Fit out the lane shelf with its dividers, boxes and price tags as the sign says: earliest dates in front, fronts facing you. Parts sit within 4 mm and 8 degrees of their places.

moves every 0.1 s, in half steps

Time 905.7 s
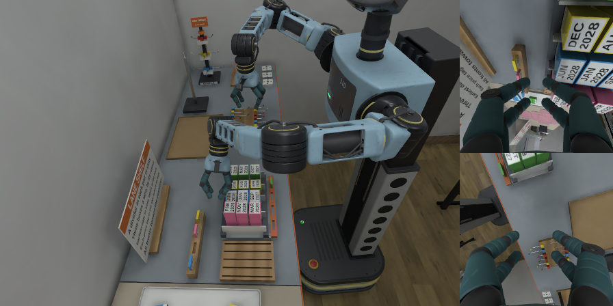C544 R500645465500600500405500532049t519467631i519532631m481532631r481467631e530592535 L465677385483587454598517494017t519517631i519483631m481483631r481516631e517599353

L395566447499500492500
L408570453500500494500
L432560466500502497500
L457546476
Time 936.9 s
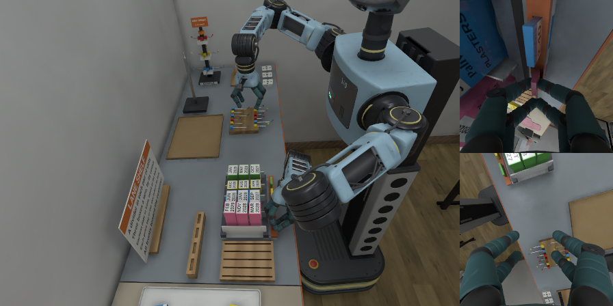C544 R500645465500600500405500532049t519467631i519532631m481532631r481467631e530592535 L514701368467583455594534494001t517507629i519490630m481495630r481505630e527614330

L498504499t501484491i500528483m500526482r500475483
L498500499t500494497i500510495m500510495r500491495
L498498499t500501500i500499500m500499500r500501500
L500498500t500503500i500497500m500497500r500503500
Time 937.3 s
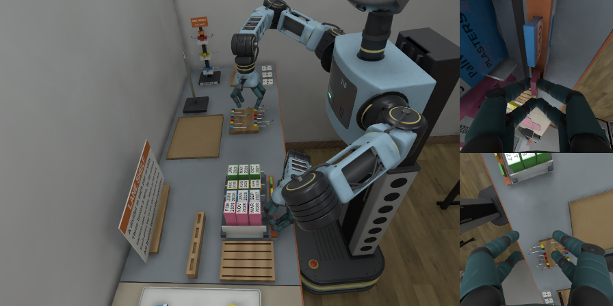C544 R500645465500600500405500532049t519467631i519532631m481532631r481467631e530592535 L514701368467583455594534494003t517508629i519488631m481495631r481507630e527614330

L500494500t500504501i500498500m500497500r500503500
L503484500t500502500
L506468500t500501500
L511444499i500501500
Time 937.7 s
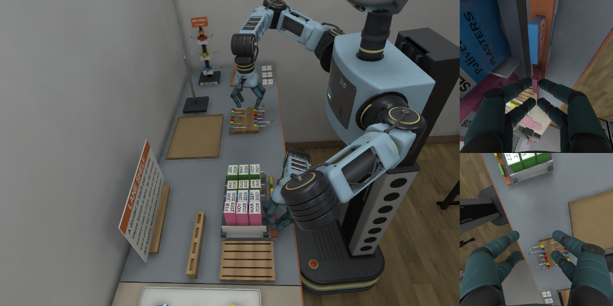C544 R500645465500600500405500532049t519467631i519532631m481532631r481467631e530592535 L514699368467583455594534494009t517511629i519486631m481492631r481509630e527612329

L517420499t501506501i500495500m500490500r500509500
L511396499t501518501i500484500m500478500r500521500
L500380500t501518501i500484500
L483368504t500513501m500486500r500514500
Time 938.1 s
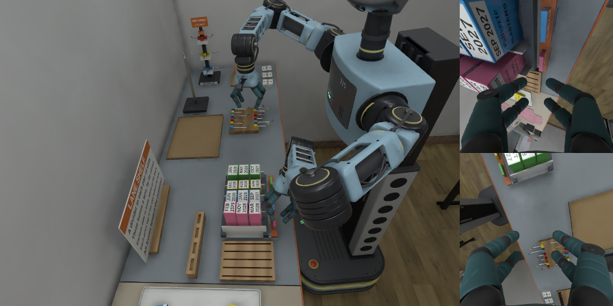C544 R500645465501600500405501532049t519467631i519532631m481532631r481467631e530592535 L515684368467583455594534494034t518525630i519475631m481476631r481524631e531605325

L474366509501500498500t500505501i500494500
L478372526508502494500m500497500
L489384546515504489500t500501500
L511402567523506483500
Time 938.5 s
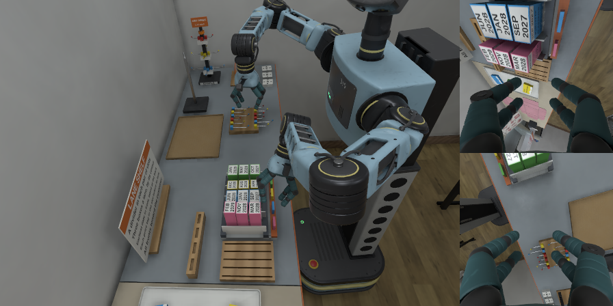C544 R500645465501600500405501532049t519467631i519532631m481532631r481467631e530592535 L512667371468585457594533495044t518530631i519470631m481470631r481530631e535595322

L528422582528508479500
L534444577527508481500
L530462563523506485500
L521476539515504489500
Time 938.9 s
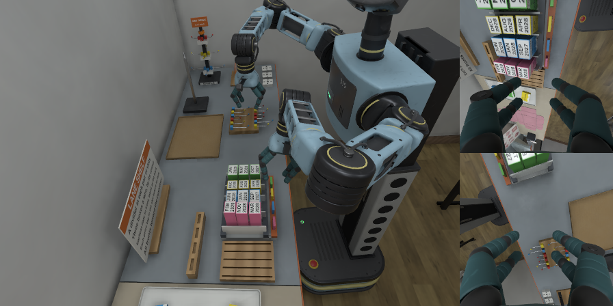C544 R500645465500600500405500532049t519467631i519532631m481532631r481467631e530592535 L515655383475592470597524495045t518531631i519470631m481470631r481530631e535591324

L512488520
hold
hold
hold
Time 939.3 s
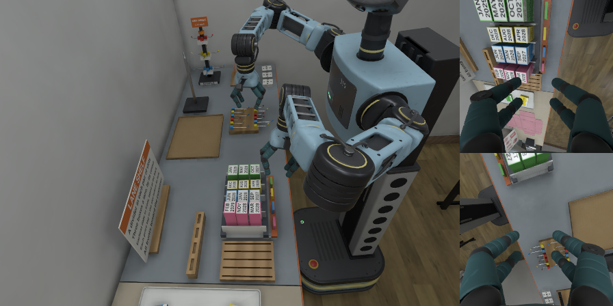C544 R500645465500600500405500532049t519467631i519532631m481532631r481467631e530592535 L517653386479594475598521495045t518531631i519470631m481470631r481530631e535590325

hold
hold
hold
hold
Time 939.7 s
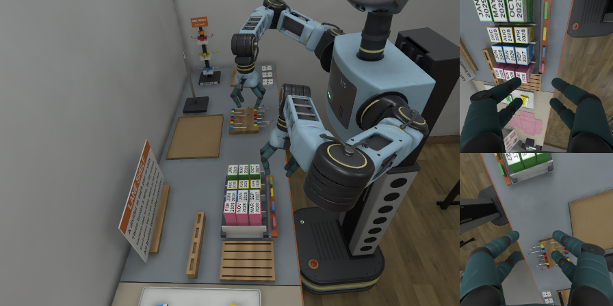C544 R500645465500600500405500532049t519467631i519532631m481532631r481467631e530592535 L517653386479595475598521495045t518531631i519470631m481470631r481530631e535590325

hold
hold
hold
hold
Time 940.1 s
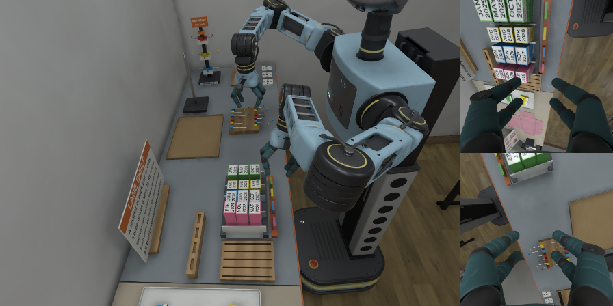C544 R500645465500600500405500532049t519467631i519532631m481532631r481467631e530592535 L517653386479595475598521495045t518531631i519470631m481470631r481530631e535590325

done
